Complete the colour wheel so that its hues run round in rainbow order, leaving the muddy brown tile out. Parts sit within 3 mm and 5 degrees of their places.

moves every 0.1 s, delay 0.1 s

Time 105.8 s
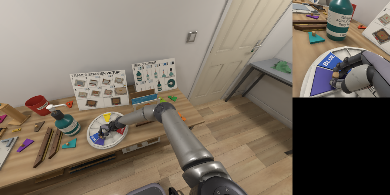C545 R428665323463582456423500564012t512526605i521551607m505551605r492532549e520586313

Rt500497500i499505499r500501504
Rr500502505
hold
R500498499i500499500r500501502
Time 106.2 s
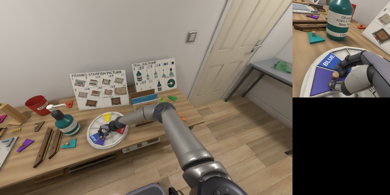C545 R428665323463582456423500564021t512522605i520557606m505556605r492533553e520586313

R500491499i500499500
R498483498500501500500r500500501
R490476492501507500500
R482473484501514499500
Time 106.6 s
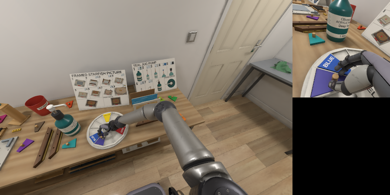C545 R428663323463582456423500564021t512522605i520556606m505556605r492534555e520584313

R475468476501522499500
R474464472500529499500
R482460472500533500500e449435460
R495459475500535500500e463441459
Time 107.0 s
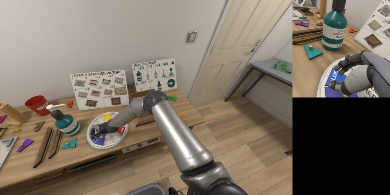C545 R420652316454582466440500580021t512522605i520556606m505556605r492534555e507564308

R517461481500534501500e485450469
R537465487499532503500e505457481
R555472496499527505500
R565478503499521507500
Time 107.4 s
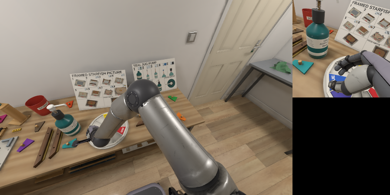C545 R423638310443581487478500598021t512522605i520556606m505556605r492534555e500545297

R570484510499515507500
R572489513499512506500
R572493515500509505500
R572496516500508504500
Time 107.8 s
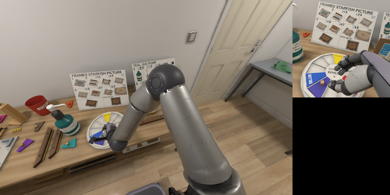C545 R447631314435576500500500600021t512522605i520556606m505556605r492534555e515538301

R572498518500506503500
R572500519500506503500
R571501519500505502500
R571503520500505502500
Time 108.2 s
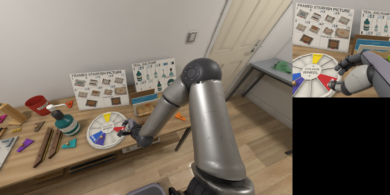C545 R473630321432573506509500600021t512522605i520556606m505556605r492534555e538537304

R570503521500504501500
R570505521500504501500
R570506521500504500500
R570507521500504500500
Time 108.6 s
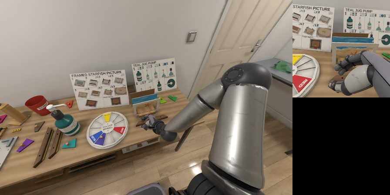C545 R498631329431572510514500599021t512522605i520556606m505556605r492534555e563538299

R569508522500504499500
R569509523500504499500
R569510523499505498500e534511471
R569512523499505498500e520506481
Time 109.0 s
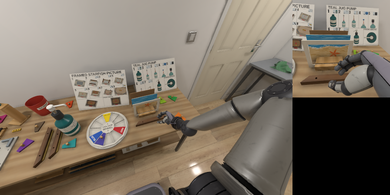C545 R523634337431571514519500598021t512522605i520556606m505556605r492534555e583542287

R569514523499506498500e506503495
R569516523500507498500e496502507
R567518522500508498500e496507511
R565521521499509497500
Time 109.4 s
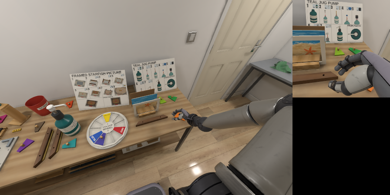C545 R548639346434573518526500597021t512522605i520556606m505556605r492534555e587544283

R562526520499512496500
R556530517498514495500
R541529511498515495500
R525525506498513495500
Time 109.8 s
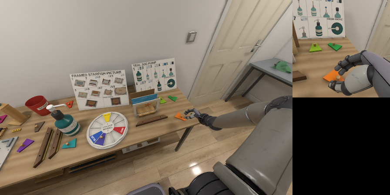C545 R571648353439576525538500592021t512522605i520556606m505556605r492534555e589551286

R511516502499509497500
R504507500
R500502500500502499500
R499500499
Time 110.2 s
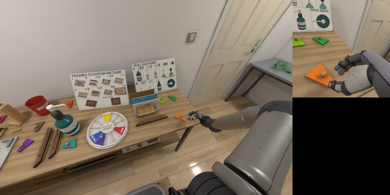C545 R578655355446578530549500587021t512522605i520556606m505556605r492534555e590556287

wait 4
R499499500
hold
hold
R499499500
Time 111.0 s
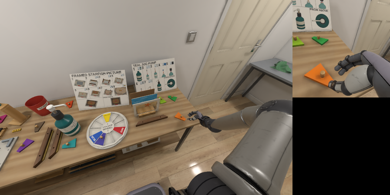C545 R578656355446579531550500587021t512522605i520556606m505556605r492534555e590556288

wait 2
R492502509t500498500i500503500m500503500
R486506519
R482511524
R483513524
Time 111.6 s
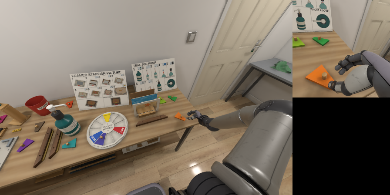C545 R576657358446579531550500587025t512521605i520558606m505558605r492534555e589558290

R486516518
R490518512
R494518505
R498516501
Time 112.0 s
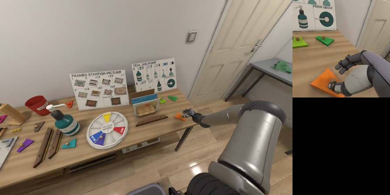C545 R571662365446579530550500587026t512520605i520559606m505559605r492534555e586564295

R499513500
R500510499
R499506499
hold
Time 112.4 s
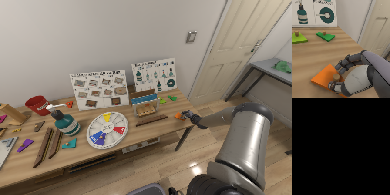C545 R570668366446579531550500587026t512520605i520559606m505559605r492534555e584569297

hold
hold
Rt500507499i500494499m500495500
hold
R499499499i500494500m500495500
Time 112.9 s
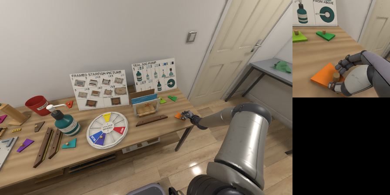C545 R570668366446579531550500587025t512521605i520558605m505558605r492534555e584570297

Rt500504500i500496500m500495500
Rt500503500i500496500m500495500
Rt500503500i500495500m500495500
Rt500499500i500496500m500495500
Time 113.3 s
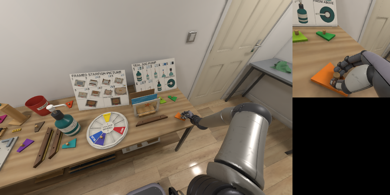C545 R570668366446579531550500587012t512527604i520551605m506552605r492534555e584570297

Ri500495500m500500499
Rt501505499i500499499m500498499
Rt501511497i499499499m499498498r500500498
Rm499496499
